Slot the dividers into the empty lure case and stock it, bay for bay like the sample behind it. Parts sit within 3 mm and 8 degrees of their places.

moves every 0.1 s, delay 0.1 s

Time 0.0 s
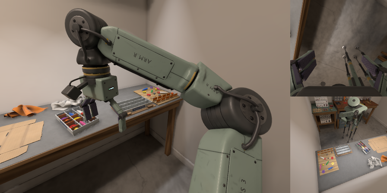C523 R471552320500600500587500451120e549533303 E529523

hold
R502501501
R505502502
R516506505
R530510508
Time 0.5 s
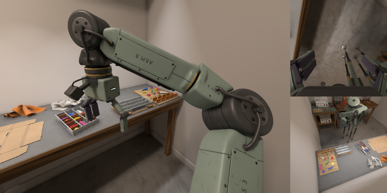C523 R472553320500600500587500451120e550533303 E529523

R543515510e535519489
R552518510e541518479
R555519506e542518473
R556519502e540518469
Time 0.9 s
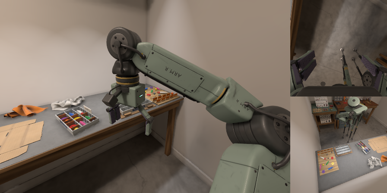C523 R492560324500600500587500451120e564541298 E529523

R555519499e538517464
R553519495e535517461
R553519490e533517456
R552519487e528508446
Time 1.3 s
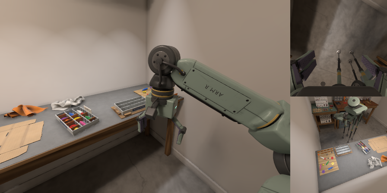C523 R516568323499600500587501451120e581549282 E529523

R550519483e522499435
R549519479e515495429
R546518476e509498432
R545519474e505501434
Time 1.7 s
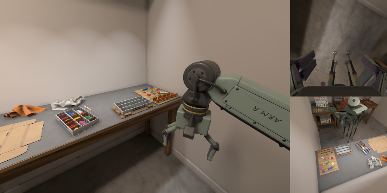C523 R538577315500600500587500451120e591551256 E529523

R539517474e501504443
R533516474e497504448
R523512480e495502462
R512506489e497501480
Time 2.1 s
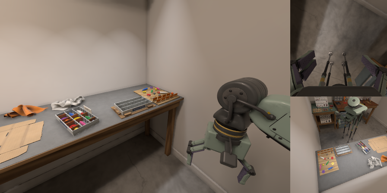C523 R553584304500600500587500451120e592553230 E529523

R505502495
hold
R500500500
hold
hold
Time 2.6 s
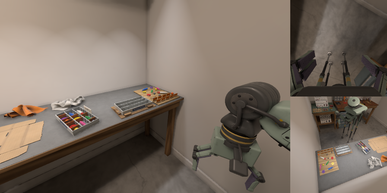C523 R555585302500600500587500451120e591553224 E529523

B501499502
B505497506
B511493511
B517489517
B522485524
